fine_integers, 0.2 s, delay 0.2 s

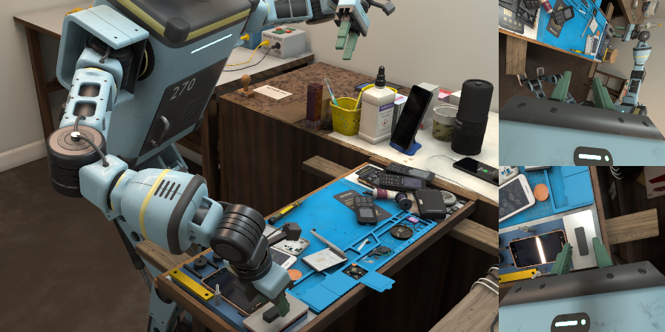R 566 -420 822, 10 40 -91, 97 -26 -1, 39. L 412 225 1089, 9 -72 -69, -14 -70 70, 41. Base. Camera 945 -1145 1535, -45 76 -47, 86 51 0
56615,-42026,82172,-22540,-17273,-4759,3901,41199,22501,108874,23382,-1172,1742,4054,0,0,0

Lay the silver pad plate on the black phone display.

56769,-41326,80354,-22452,-17366,-4733,3901,41203,22503,108871,23384,-1171,1740,4054,2,0,0
